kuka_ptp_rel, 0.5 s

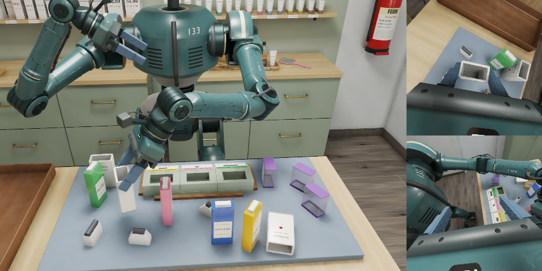R joints 63 39 -16 129 -63 90 -3, 293 -87 360, -4 82 -56, 100 5 0, 110. L joints 71 4 -60 70 -107 71 -18, 557 -124 155, 17 -60 -78, -96 -27 0, 60. Torso joints 386. Base. Camera 1181 24 640, -85 5 -52, 6 100 0

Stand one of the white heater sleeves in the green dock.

R: PTP_REL {A1 -0.13, A2 0.05, A3 0.05, A4 0.03, A5 -0.01, A6 -0.01, A7 -0.08}
L: PTP_REL {A1 7.38, A2 7.46, A3 4.24, A4 17.67, A5 -6.34, A6 11.56, A7 30.43}
L: GRIP(55.9)
